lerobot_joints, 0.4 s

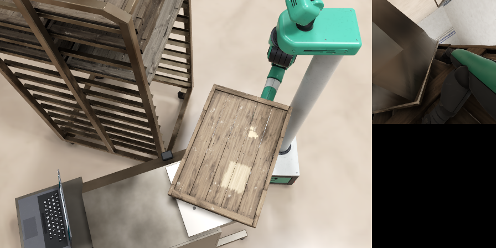R joints -68 -37 119 -4 27 -103, 258 348 1037, 78 47 42, -50 87 -4, 119, tips 23 -45 129, 30 160 130, 8 161 130. Camera 434 1003 2758, 5 -43 -90, -100 -4 -4
{"j1.pos": -68.3, "j2.pos": -37.5, "j3.pos": 118.7, "j4.pos": -4.2, "j5.pos": 26.7, "j6.pos": -103.1, "grip.pos": 100, "thumb_x.pos": 22.7, "thumb_y.pos": -45.2, "thumb_z.pos": 129.5, "index_x.pos": 30.0, "index_y.pos": 159.8, "index_z.pos": 130.4, "middle_x.pos": 8.5, "middle_y.pos": 161.5, "middle_z.pos": 130.1}

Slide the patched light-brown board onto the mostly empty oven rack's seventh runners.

{"j1.pos": -79.9, "j2.pos": -36.3, "j3.pos": 119.3, "j4.pos": 32.8, "j5.pos": 28.9, "j6.pos": -141.9, "grip.pos": 100, "thumb_x.pos": 12.2, "thumb_y.pos": -44.3, "thumb_z.pos": 128.6, "index_x.pos": 30.0, "index_y.pos": 159.4, "index_z.pos": 130.5, "middle_x.pos": -1.6, "middle_y.pos": 156.5, "middle_z.pos": 132.8}
